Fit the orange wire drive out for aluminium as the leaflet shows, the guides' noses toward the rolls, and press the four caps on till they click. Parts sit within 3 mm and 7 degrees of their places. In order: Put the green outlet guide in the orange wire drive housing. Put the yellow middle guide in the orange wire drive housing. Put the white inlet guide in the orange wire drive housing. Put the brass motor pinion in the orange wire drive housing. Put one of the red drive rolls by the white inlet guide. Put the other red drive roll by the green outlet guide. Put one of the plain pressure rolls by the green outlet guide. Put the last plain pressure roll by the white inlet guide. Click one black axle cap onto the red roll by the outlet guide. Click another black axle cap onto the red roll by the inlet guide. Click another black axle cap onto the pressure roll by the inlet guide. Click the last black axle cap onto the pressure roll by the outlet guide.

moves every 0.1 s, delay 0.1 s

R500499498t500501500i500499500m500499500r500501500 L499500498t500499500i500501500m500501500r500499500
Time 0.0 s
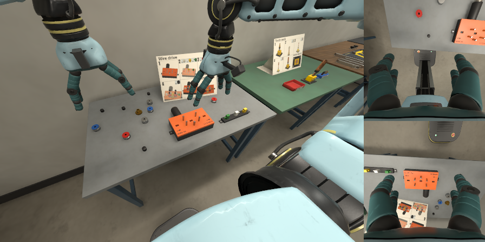C548 R525558334499600500413500451112t519434631i519566631m481566631r481434631e589500291 L449547317500600500587500549112t519566631i519434631m481434631r481566631e419506247

Rt500512500i500488500m500488500r500512500 Lt500488500i500512500m500512500r500488500
L500499498
Rt500511500i500489500m500489500r500511500 Lt500489500i500511500m500511500r500489500
Rt500510499i500490499m500490499r500510499 Lt500489500i500511500m500511500r500489500
Rt500511500i500490500m500490500r500510500 Lt500489500i500511500m500511500r500489500
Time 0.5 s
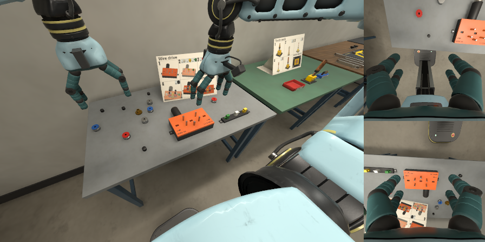C548 R525558334499600500413499451091t519447631i519554632m481554632r481446632e589500291 L449547317500600500587500549091t519553631i519446631m481446631r481554631e419506247

Rt500511500i500489500m500489500r500511500 Lt500489500i500511500m500511500r500489500
Rt500512500i500489500m500489500r500511500 Lt500489500i500511500m500511500r500489500
Rt500512500i500489500m500489500r500511500 Lt500489500i500511500m500511500r500489500
Rt500512500i500489500m500489500r500511500 Lt500489500i500511500m500511500r500489500
Rt500512500i500489500m500489500r500511500 Lt500488500i500511500m500511500r500489500
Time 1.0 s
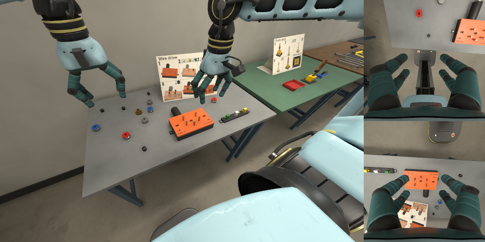C548 R525558334499600500413499451058t519465631i519539631m481539631r481461631e589500291 L449547317500600500587500549059t519536631i519461632m481461632r481539632e419506248

Rt500512500i500488500m500488500r500512500 Lt500490500i500512500m500512500r500488500
Rt500505500i500488500m500488500r500512500 Lt500494500i500507500m500507500r500493500
Rt500505500i500494500m500494500r500506500 Lt500496499i500506499m500506499r500494499
Ri500494500m500494500r500506500 Lt500496499i500505499m500505499r500495499
Rt500505499i500494498m500494498r500506498 Lt500492498i500511497m500511497r500489497
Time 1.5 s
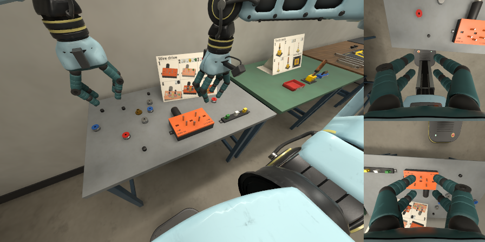C548 R525558334499600500413499451032t519477631i519525632m481525632r481475632e589500291 L449547317500600500587500549035t519525631i519473631m481473631r481527631e419506248

Rt500510497i500486496m500486496r500514496 Lt500497499i500504499m500504499r500496499
Rt500501500i500498500m500498500r500502500 Lt500502501i500499501m500499501r500501501
Rt500498501 Li500496501m500496501
Ri500505502m500505502r500495502 Li500497501m500497501r500503501
hold
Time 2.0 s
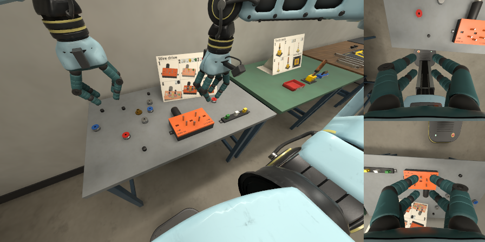C548 R525558334499600500413499451022t519481631i519519631m481519631r481481631e589500291 L449547317500600500587500549030t519523631i519477631m481477631r481523631e419506248

Rt500499500
hold
hold
hold
R499499498
R499498497 L499499497
hold
hold
L499499497
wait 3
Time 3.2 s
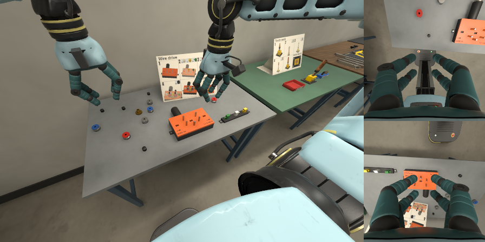C548 R525557333499600500413499451025t519479631i519520631m481520631r481480631e589500291 L449546316500600500587500549031t519524631i519476631m481476631r481524631e418506247

B503499497
B510496488
B519491477
B529487465
R501502504 B537483455
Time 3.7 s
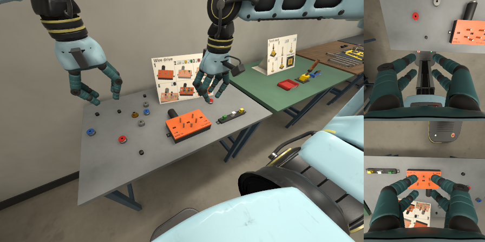C548 R525557334500600500413500451025t519479631i519520631m481521631r481480631e588500292 L449546317500600500587500549031t519524631i519476631m481476631r481524631e419506247

B544479447
B549476441
B552475437
B553475436
B552475437
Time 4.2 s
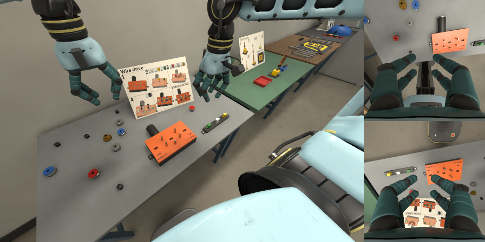C548 R525557333500600500413500451025t519479631i519520631m481521631r481480631e588500290 L449547316500600500587500549031t519524631i519476631m481476631r481524631e419506242

B549476441
B544479447
B537482454
B530486463
B521491475
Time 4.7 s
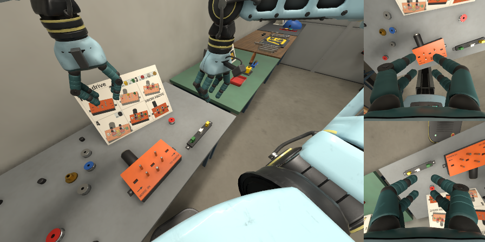C548 R525557333499600500413499451025t519479631i519520631m481520631r481480631e588500288 L449546316500600499587500549031t519524631i519476631m481476631r481524631e418506242

B511496487
hold
hold
hold
hold
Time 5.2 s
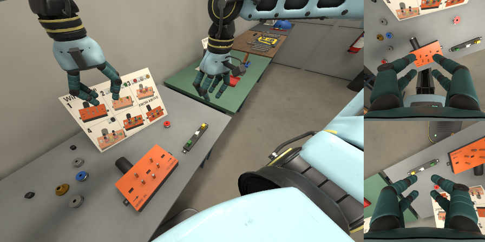C548 R525557333500600500413500451025t519479631i519520631m481521631r481480631e589500291 L449546316500600500587500549031t519524631i519476631m481476631r481524631e418506247

hold
hold
hold
hold
hold
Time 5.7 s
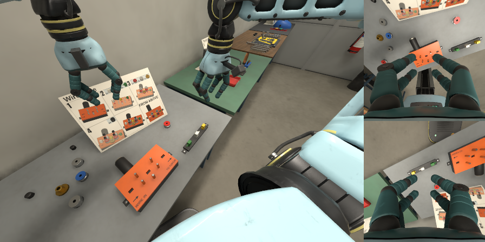C548 R525557333499600500413499451025t519479631i519520631m481521631r481480631e589500290 L449546316500600500587500549031t519524631i519476631m481476631r481524631e418506247

hold
hold
hold
hold
hold
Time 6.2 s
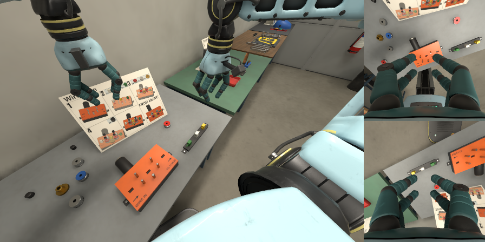C548 R525557333499600500413499451025t519479631i519520631m481521631r481480631e589500291 L449546316500600500587500549031t519524631i519476631m481476631r481524631e418506247

L503500498501500498500
L510503500501501493500
L522506502502502485500
L535507504503503475500e488511502
L548504505505503465500e483515501
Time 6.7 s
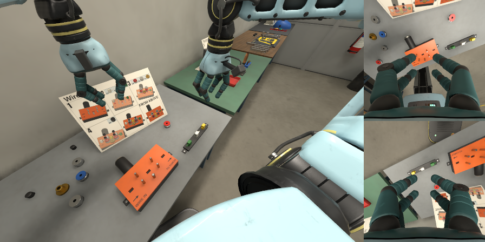C548 R525557333499600500413499451025t519479631i519520631m481521631r481480631e589500291 L453548317509600501588492548031t519524631i519476631m481476631r481524631e417507248

L559497505506501456500e479519500
L566484506506498447500e474526500
L567467507505493438500e470531499
L559448511503486431500e467536497
L541430518499478425500e464542493
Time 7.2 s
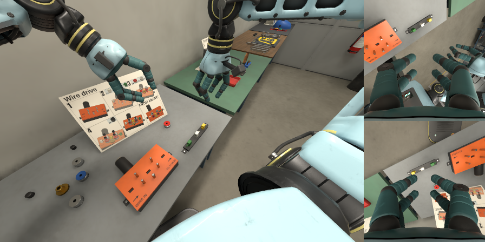C548 R525557333499600500413499451025t519479631i519520631m481521631r481480631e589500291 L478543320566575509564438546032t519524631i519476631m481476631r481524631e410514248

L513418527493470422500e464546491
L480417538486463421500e464550487
L445429547477456423500e465551482
L421455551466453428500e468551479
L414488547456454435500e473548478
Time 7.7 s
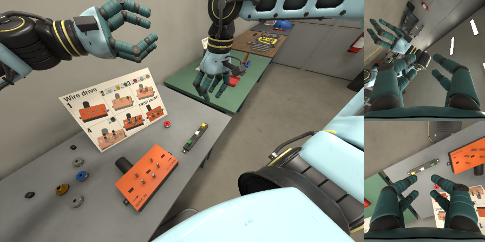C548 R525557333499600500413499451025t519479631i519520631m481521631r481480631e589500291 L479511334589491544462430561032t519524631i519476631m481476631r481524631e397530244

L418522536450457446500e478538477
L423550519448458463500e479528471
L429572497447461482500e480518466
L435588472444467497500e480509459
L434605448440472506500e481505453
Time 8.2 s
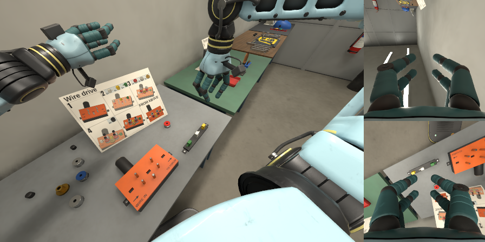C548 R525558333499600500413499451025t519479631i519520631m481521631r481480631e589500291 L446523346539496592408506539032t519524631i519476631m481476631r481524631e387544233

L414621427436473506500e481510441
L395631409435471503500e484515433
L388629392436469499500e490519427
L399616378438471497500e495515426
L420598371442474496500e502510432
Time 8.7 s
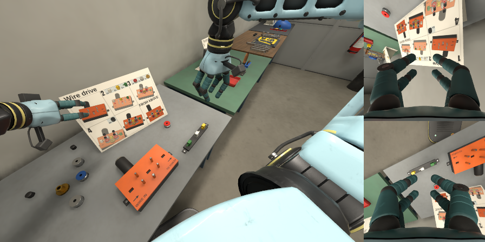C548 R525557333499600500413499451025t519479631i519520631m481521631r481480631e589500291 L409571316504569573402516490032t519524631i519476631m481476631r481524631e380549209

L441576372447478496500
L460556381453482495500
L474539396460486495500
L484526415468490495500
L491516436476493496500
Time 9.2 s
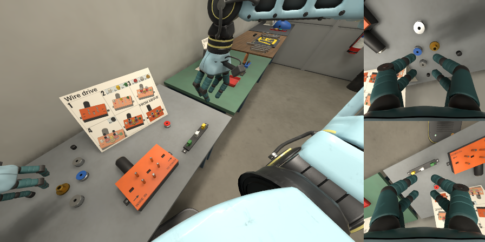C548 R525557334499600500413499451025t519479631i519520631m481521631r481480631e589500291 L389599269498598518410506457032t519524631i519476631m481476631r481524631e382550185

L495509458484495498500
L498504477
hold
hold
hold
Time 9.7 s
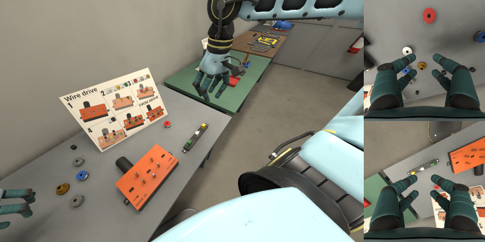C548 R525557334500600500413500451025t519479631i519520631m481521631r481480631e589500291 L387602255500600501413500451032t519524631i519476631m481476631r481524631e385549178

hold
hold
hold
L502499500
hold
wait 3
